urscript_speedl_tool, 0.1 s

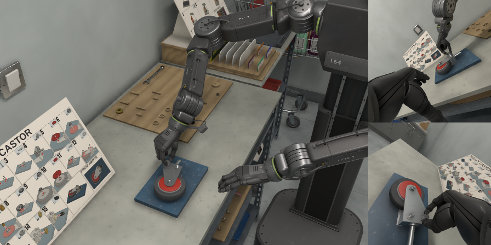R -53 866 926, 0 100 0, -79 0 -61, 1, tips 12 29 104, 17 48 105, 6 38 59, -8 34 53, -18 33 47. L 152 822 761, -29 96 3, 95 29 -11, 81, tips 13 10 103, 18 -89 104, 3 -90 105, -11 -90 102, -24 -88 86. Base. Camera 938, 0 61 79, 100 0 0

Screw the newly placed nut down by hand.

speedl(in_tool([0.000, 0.000, 0.000, 0.00, 0.00, 0.00]), a=5) # right
rq_move(254) # right
set_thumb([-0.004, 0.014, -0.009]) # right
set_index([0.000, 0.000, 0.000]) # right
set_middle([0.000, 0.000, 0.000]) # right
set_ring([0.000, 0.000, 0.000]) # right
set_little([0.000, 0.000, 0.000]) # right
speedl(in_tool([0.000, 0.000, 0.000, 0.00, 0.00, 0.00]), a=5) # left
rq_move(0) # left
set_thumb([0.000, 0.000, 0.000]) # left
set_index([0.000, 0.000, 0.000]) # left
set_middle([0.000, 0.000, 0.000]) # left
set_ring([0.000, 0.000, 0.000]) # left
set_little([0.000, 0.000, 0.000]) # left
set_base([0.000, 0.000, 0.00])
